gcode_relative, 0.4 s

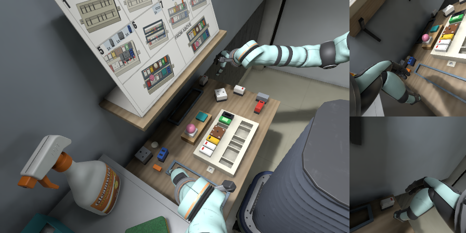R 555 -206 122, 44 15 -88, 54 -83 13, 54, tips 13 6 105, 18 72 106, 3 73 106. L 403 297 122, 0 0 -100, -94 34 0, 50, tips 13 -8 104, 17 -71 106, 4 -71 105. Base. Camera 269 408 671, 43 -44 -79, -82 -56 -14

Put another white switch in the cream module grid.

T1 G91 G1 X43.4 Y1.2 Z-1.1 A11.7 B-10.5 C-23.4 S54.4
T2 G91 G1 X0.0 Y0.0 Z0.0 A0.0 B0.0 C0.0 S49.9
